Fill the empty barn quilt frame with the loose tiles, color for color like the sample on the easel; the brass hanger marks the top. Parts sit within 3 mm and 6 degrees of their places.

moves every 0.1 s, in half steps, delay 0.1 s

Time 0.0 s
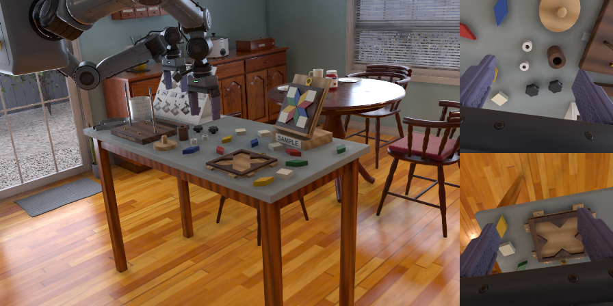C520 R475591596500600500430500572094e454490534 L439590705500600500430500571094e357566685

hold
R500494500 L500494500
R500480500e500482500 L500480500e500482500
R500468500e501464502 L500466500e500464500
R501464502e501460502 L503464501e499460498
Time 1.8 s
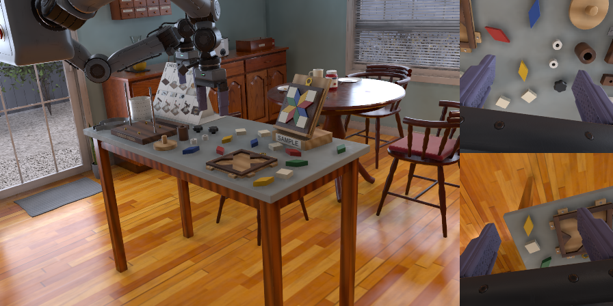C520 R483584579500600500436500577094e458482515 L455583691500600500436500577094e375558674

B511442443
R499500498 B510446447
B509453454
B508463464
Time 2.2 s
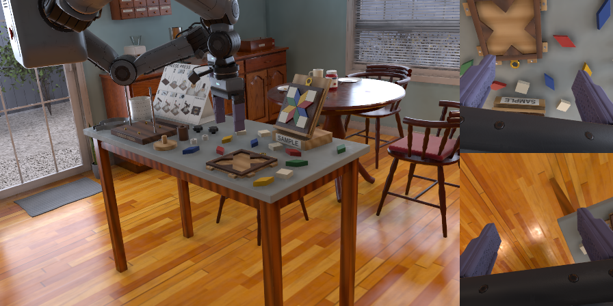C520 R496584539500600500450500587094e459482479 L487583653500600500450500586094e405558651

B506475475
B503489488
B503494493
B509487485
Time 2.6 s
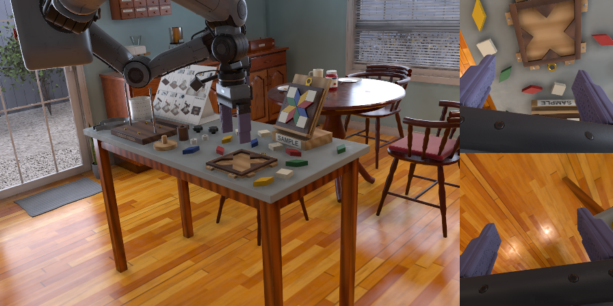C520 R500583514500600500459500591094e458482462 L503583629500600500459500591094e418558638

B517475470
B524463458
B528455449
B530451444
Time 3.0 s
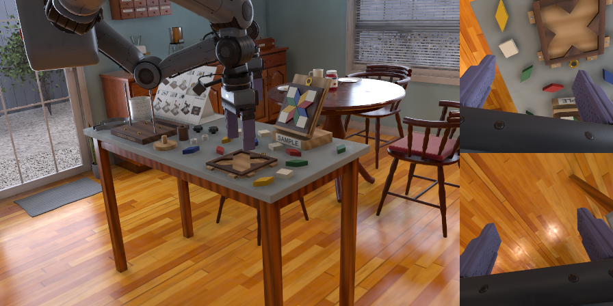C520 R504584498500600500467500594094e458482450 L516583612500600500466500594094e433558627

B531449443
B530451445
B526457451
B521465460
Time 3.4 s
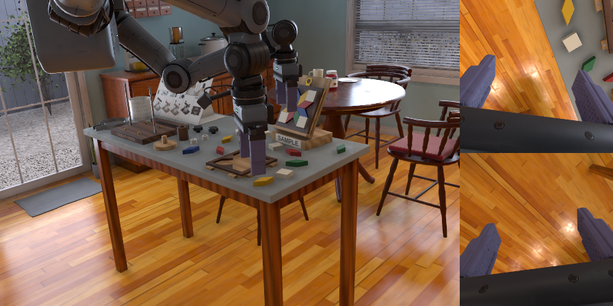C520 R509584461500600500483500599094e455482421 L541583571500600500483500599094e461558601

B516475471
B509487484
B505495493
B510493488
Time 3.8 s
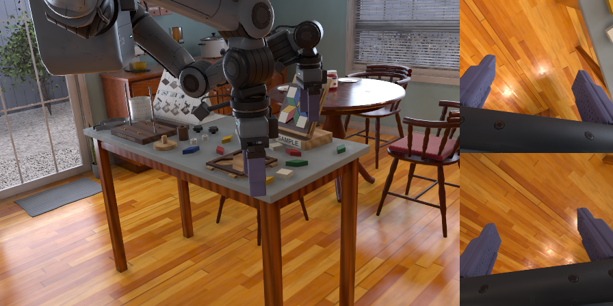C520 R508583440500600500493500600094e451482406 L551583547500600500492500600094e474558585

B521485475
B532475461
B540468451
B544463445
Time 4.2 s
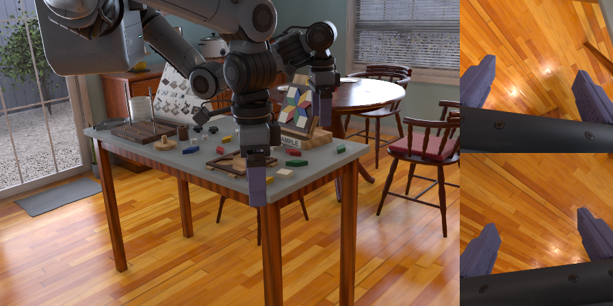C520 R509584432500600500498500600094e450482398 L556583537500600500498500600094e485559574

B544461443
B543462444
B541466449
B535472457
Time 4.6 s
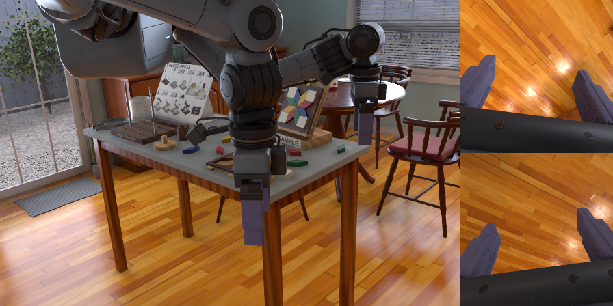C520 R507584397500600500517500599094e444482378 L574583491500600500517500599094e509558545

B525480468
B514489482
hold
hold
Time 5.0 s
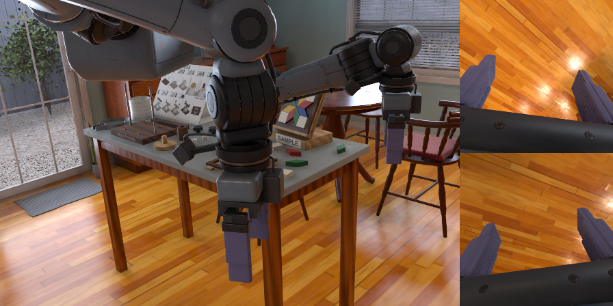C520 R504583379500600500527500596094e439482367 L580583465500600500527500596094e521558526

hold
hold
hold
hold
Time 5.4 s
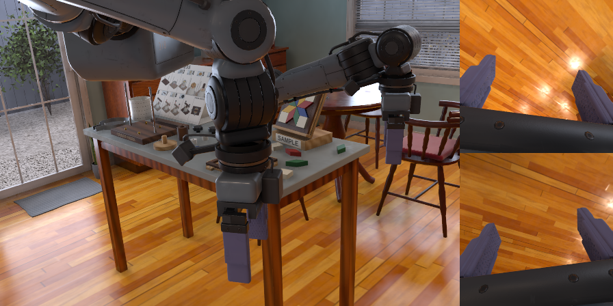C520 R504584380500600500527500596094e439482367 L580583467500600500527500596094e521558527

L510506515498498497460
L525514532498494492460
L540524551498492488460
L549530564497490483500
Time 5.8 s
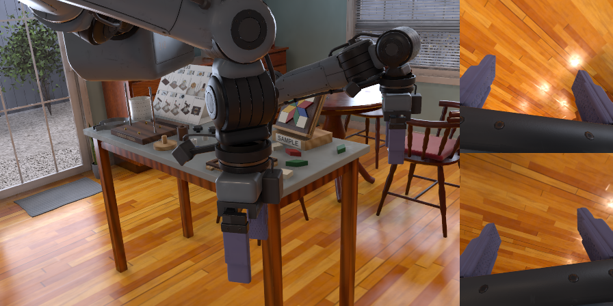C520 R504584380500600500527500596094e439482367 L582584469502600499525500597094e521560530

L557534574496488480461
L559536577496488480500
L558536580497488483500
L556536581497488486500
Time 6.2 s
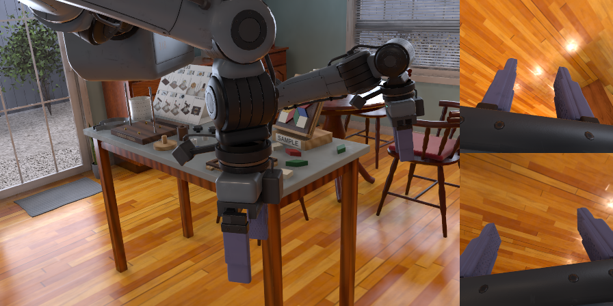C520 R504584380500600500527500596094e439482367 L593590483515599497517500598047e520567542

L553536583500486491500
L550536586501486497500
L547534588501488502500
L542536589500488504500
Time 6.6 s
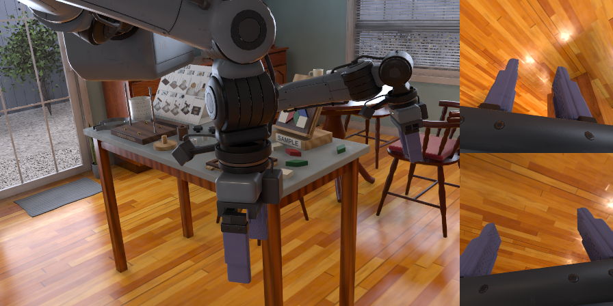C520 R504584380500600500527500596094e439482367 L606600504523597499506500600044e520570551

L539536591500486509500
L535536592501486513500
L534534593500488512500
L530536595500488509500
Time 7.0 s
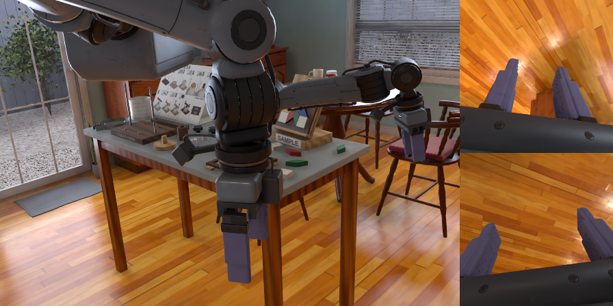C520 R504584380500600500527500596094e439482367 L614607522518598500497500600044e523569555

L526536596499488507500
L521534596500486504500
L518534598501486502500
L514536600502488499500
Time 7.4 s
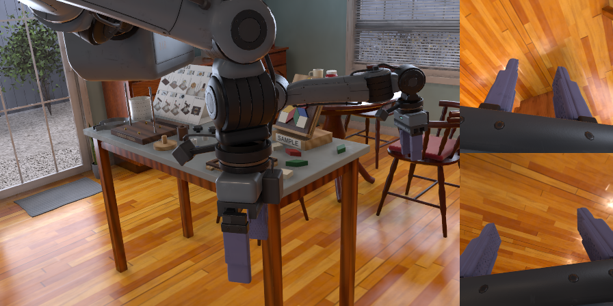C520 R504584380500600500527500596094e439482367 L621616546511599501487500599044e526567560

L510534600501488497500
L507532599501486497500
L505530600502486495500
L502526602502488495500
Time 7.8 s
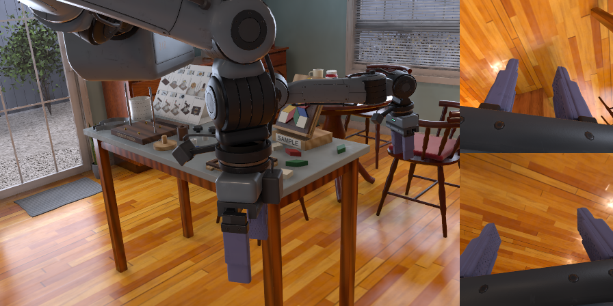C520 R504584380500600500527500596094e439482367 L623623568511599503477500597044e527568568

L494522604501488497500
L491516603501486497500
L487512604503486496500
L482510604503486496500
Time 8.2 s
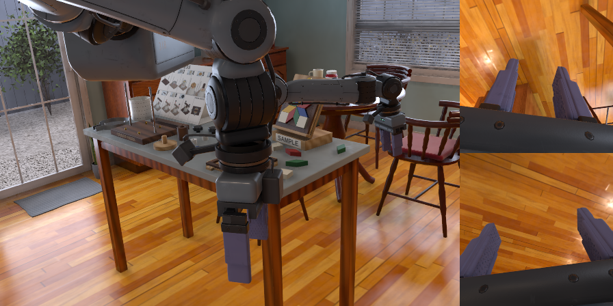C520 R504584380500600500527500596094e439482367 L623628588513599504468500595044e525568575

L479508603503488496500
L477508602501488497500
L471510601501486497500
L469512600503486496500
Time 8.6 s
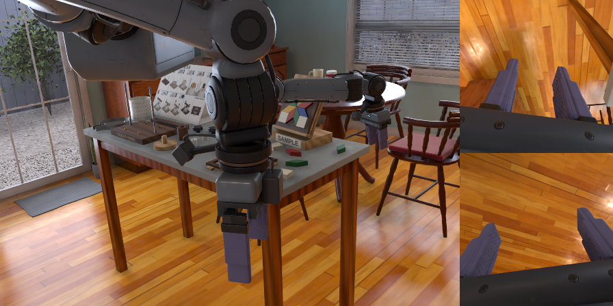C520 R504584380500600500527500596094e439482367 L618630614516599507458500591044e523569583

L463512598503486498500
L460512598503486498500
L457514595503488496500
L455516591503488496500
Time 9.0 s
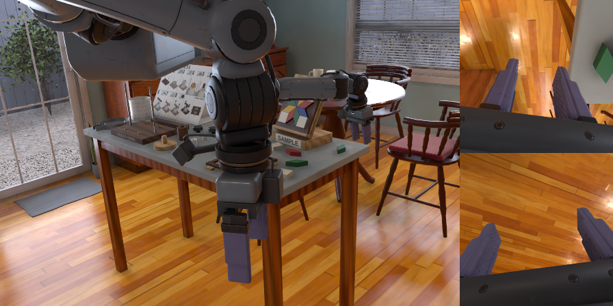C520 R504584380500600500527500596094e439482367 L609633636517598510448500586044e520569590

L456518586502488499500
L461520579502488499500
L472524557501492497500
L482526533502496499500
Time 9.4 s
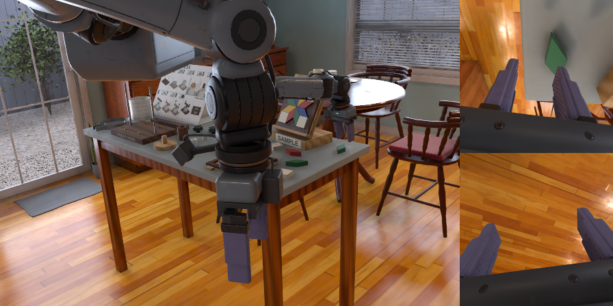C520 R504584380500600500527500596094e439482367 L601636653517598512442500581044e517568597

L493516516
hold
hold
hold
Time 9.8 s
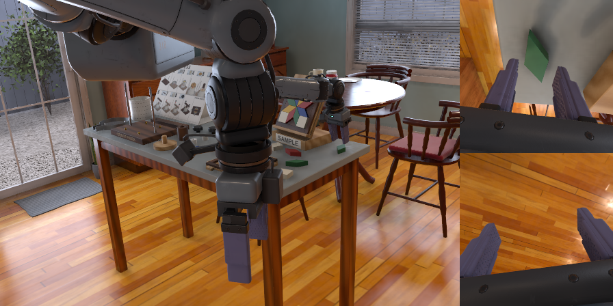C520 R504584380500600500527500596094e439482367 L598640660518597514439500579044e517567599

hold
hold
L498500501
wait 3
L503516501
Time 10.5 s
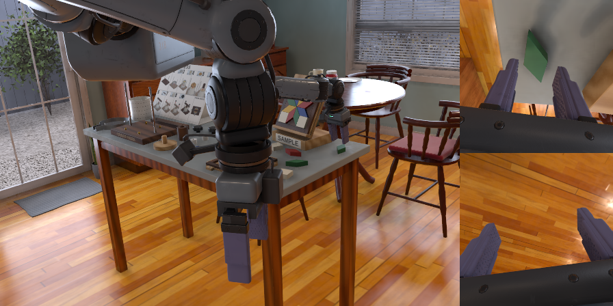C520 R504584380500600500527500596094e439482367 L597640660518597514439500579044e517567599

L504532500499500498500
L505534502
L505528504
L505514504
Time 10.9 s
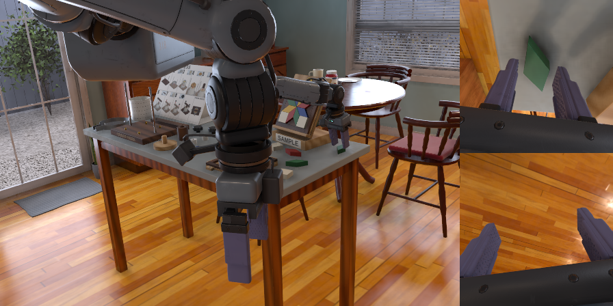C520 R504584380500600500527500596094e439482367 L598646660518597513439500579044e519565601

hold
hold
L499500498500500500460
L500500500500500500460
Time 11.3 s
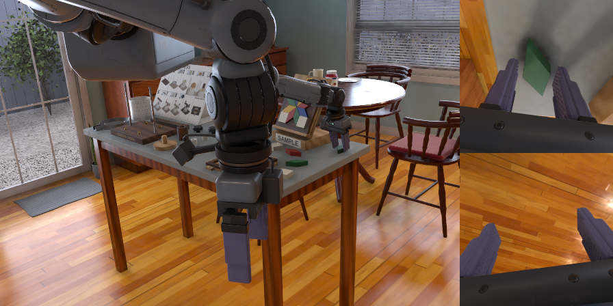C520 R504584380500600500527500596094e439482367 L599648660518597513439500579044e520564602

L500500500500500500460
L500500500
L500500500500500500462
hold
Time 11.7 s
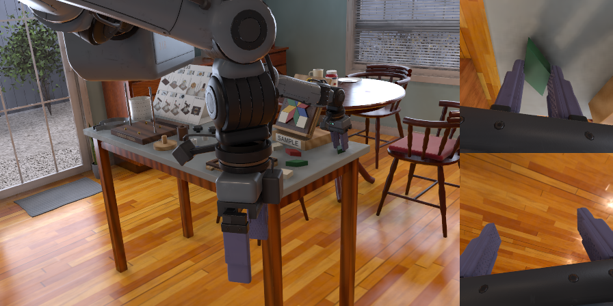C520 R504584380500600500527500596094e439482367 L599648660518597514439500579030e520564601

L500498500
L497482499
L495466498500498500500
L475458491500490500500
L449456483500482500500
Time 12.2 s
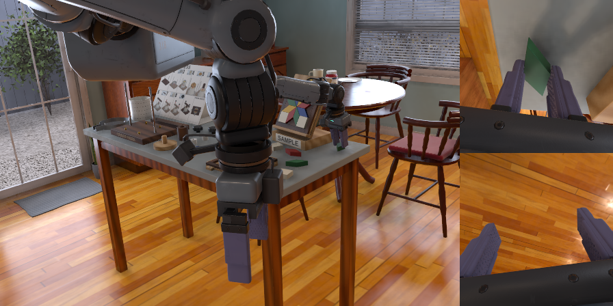C520 R504584380500600500527500596094e439482367 L598644660518597514439500579030e518566600

L424472474498474501500
L413488471499468503500
L407496469501466502500
L405500468500466500500
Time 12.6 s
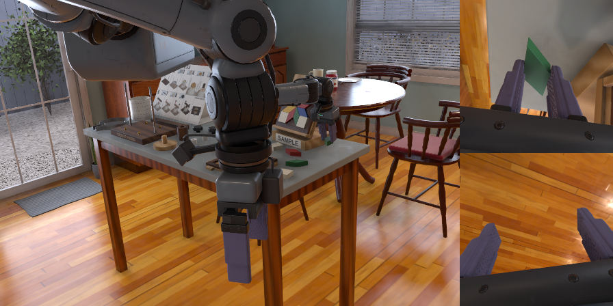C520 R504584380500600500527500596094e439482367 L586637656516597516428501569030e503577591

L406502470500466500500
L409502473498464501500
L416502476498464501500
L420502480501466502500
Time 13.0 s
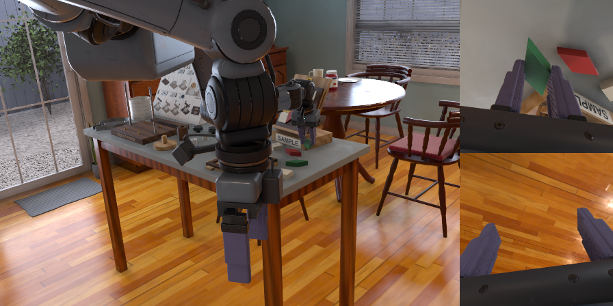C520 R504584380500600500527500596094e439482367 L563637648511597520411501545030e485584583

L424502483501466502500
L428502485500466500500
L436502488498468501500
L441502489498470501500
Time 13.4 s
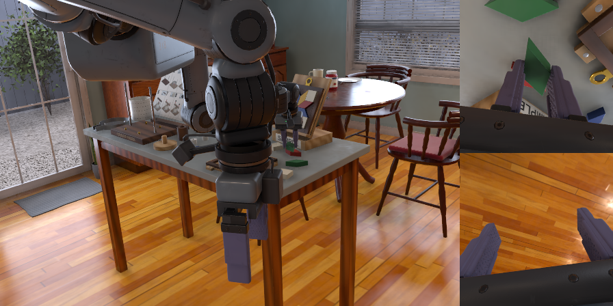C520 R504584380500600500527500596094e439482367 L546637644505597522402501520030e471585580

L455500493500476500500
L467500493500484500500
L485500497500492500500
L496500500
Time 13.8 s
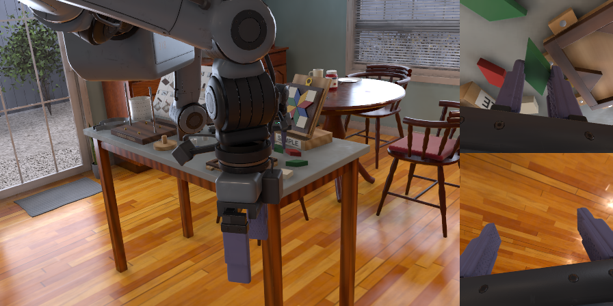C520 R504584380500600500527500596094e439482367 L536637642501597522400501503030e463584579

hold
hold
B499500500
B491499500
B477498500
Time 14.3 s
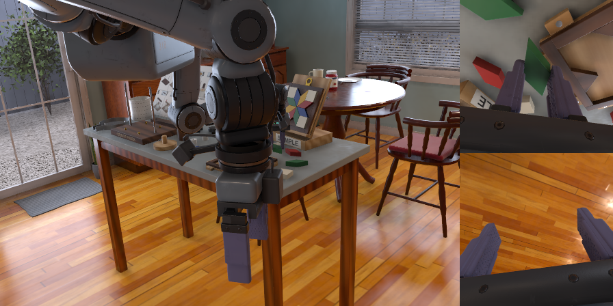C520 R504584380500600500527500596094e439482367 L535637642501597522400501501030e463584579

B462496500
B452494500
B447494500
B447494500
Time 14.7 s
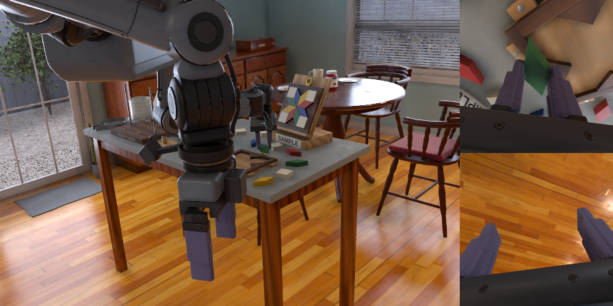C520 R489584382500600500527500596094e425482369 L520637644501597523400501501030e448584581

B452495500
B463496500
B478498500
hold
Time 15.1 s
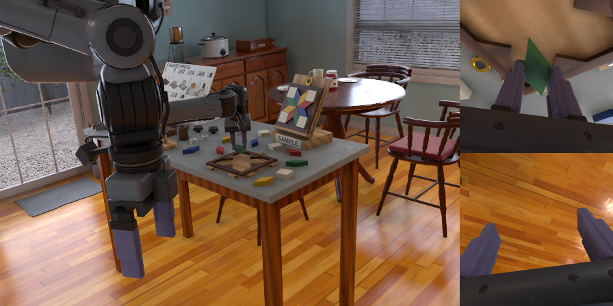C520 R468584386500600500527500596094e404482373 L498637648501597523400500501030e427584584

hold
hold
hold
hold
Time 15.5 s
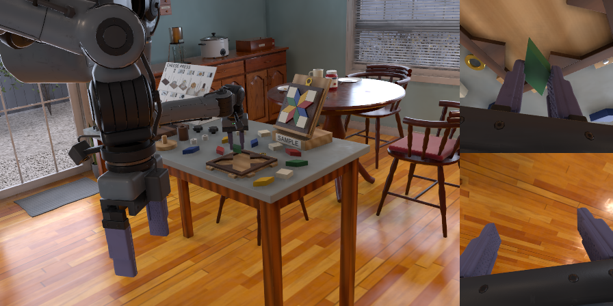C520 R467584386500600500527500596094e402482373 L498637648501597522400501501030e426584585

hold
hold
L501514502501498502500
L503526505
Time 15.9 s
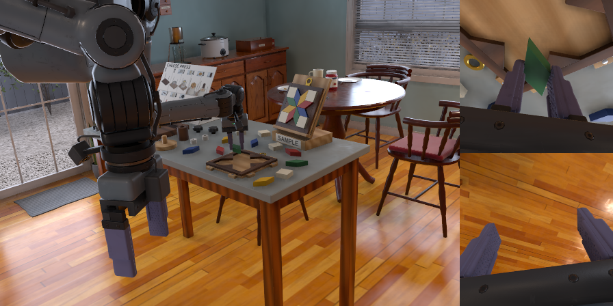C520 R467584386500600500527500596094e402482373 L498637648501597523400501500030e426584585

L502526503
L500522500
L499520498
L500516500
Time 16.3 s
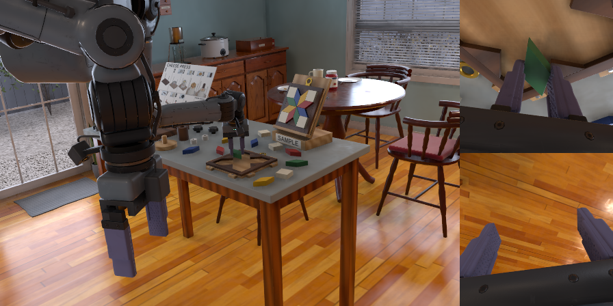C520 R467584386500600500527500596094e402482373 L498643649500597523400500500030e428585583

L498512501
L498508501
L498506501
L500502500
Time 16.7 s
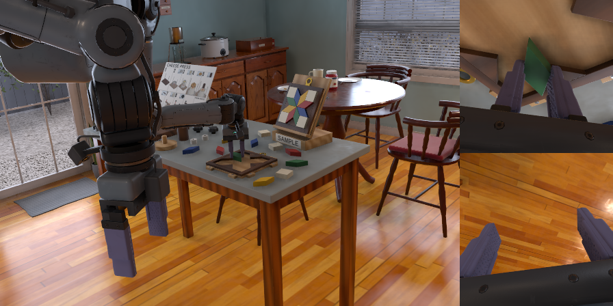C520 R467584386500600500527500596094e402482373 L498645649500597523400500500030e429585582

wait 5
L502500499
hold
hold
hold
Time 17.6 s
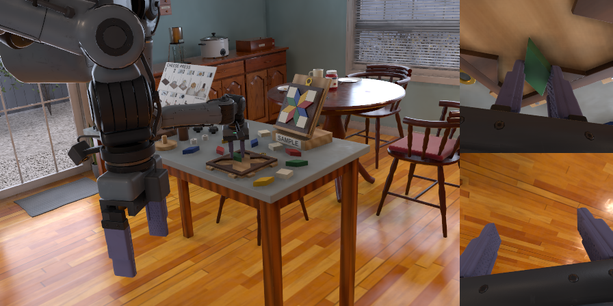C520 R467584386500600500527500596094e402482373 L498646649500597523400500500030e429585582

L500500500500500500510
L500500500500500500507
hold
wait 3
L499490503
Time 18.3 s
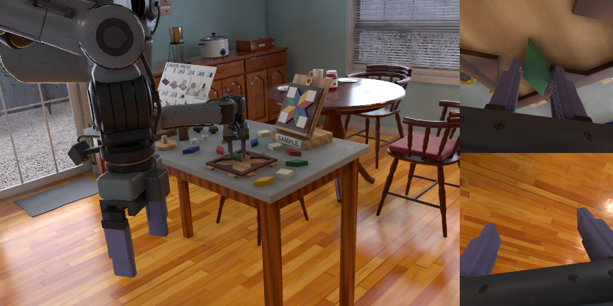C520 R467584386500600500527500596094e402482373 L498646649500597523400500500037e429585582

L498474508
L494470531497502502506
L489480563494506501500
L487490587491510500500
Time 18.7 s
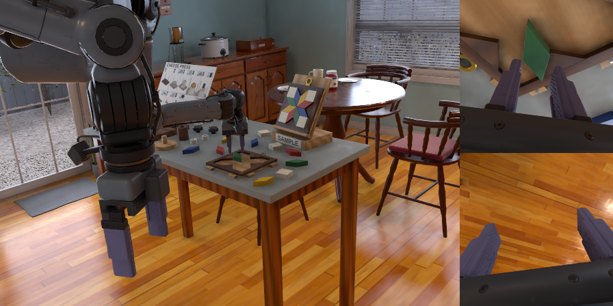C520 R467584386500600500527500596094e402482373 L497641654499598521400499501037e429585584

L483494597488510500500
L480498600488510500500
L481498602489510501500
L481498602489510501500
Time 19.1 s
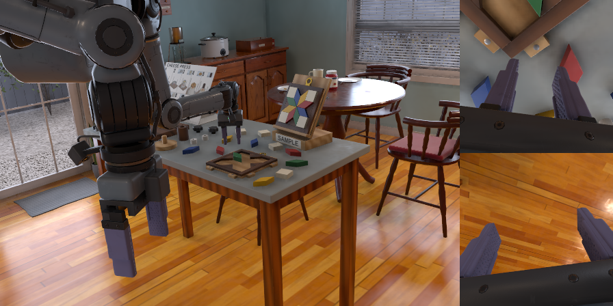C520 R467584386500600500527500596094e402482373 L493640675501599512400500509043e443584590

L482498604489510501500
L482500599489510501500
L482500595492510502500
L485504579494508501500
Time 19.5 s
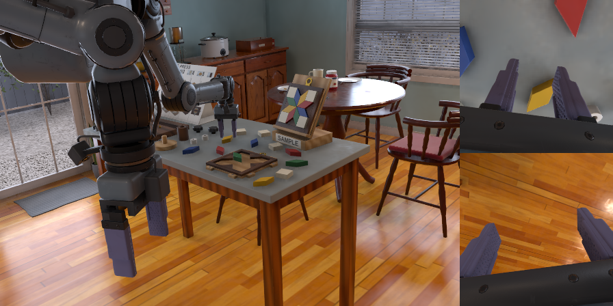C520 R467584386500600500527500596094e402482373 L489640697501600503401500517043e454576610

L489508559494506501500
L493506533
L498502513
hold
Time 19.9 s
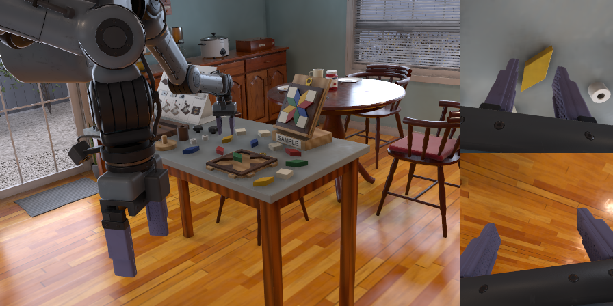C520 R467584386500600500527500596094e402482373 L487641709500600500402500521043e458566625

hold
hold
L500514504
L500526504500502500500
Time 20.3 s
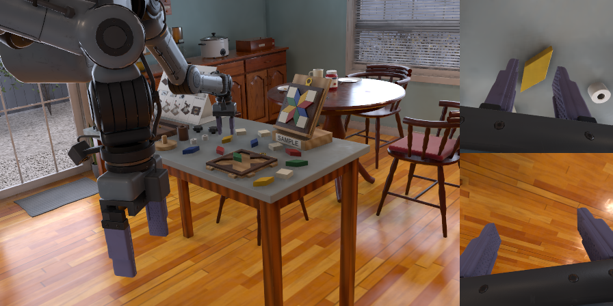C520 R467584386500600500527500596094e402482373 L487642708500600500402500520043e458566625

L502528503
L501524502500500500460
L500514500500500500460
L498504501500500500460
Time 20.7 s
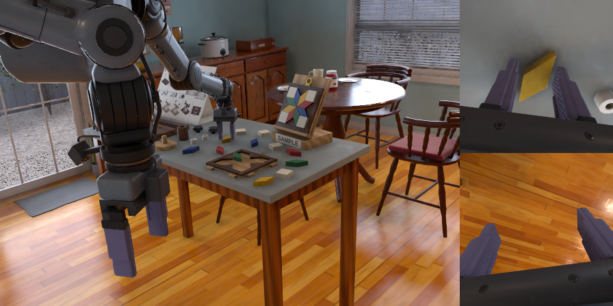C520 R467584386500600500527500596094e402482373 L487648709500600500402500521043e459563628

hold
L500500500500500500468
hold
L500496500
L500482500
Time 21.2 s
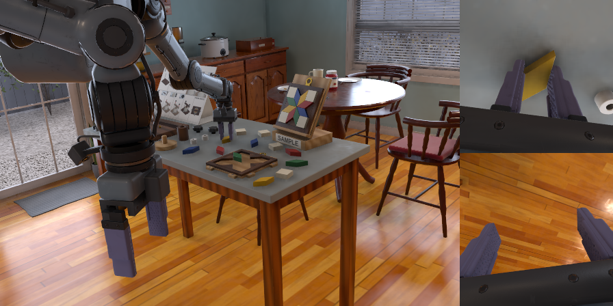C520 R467584386500600500527500596094e402482373 L487648709500600500402500521030e459562629

L501464493500504500500
L501456470500518500500
L502458442500534500500
L502474417500546500500
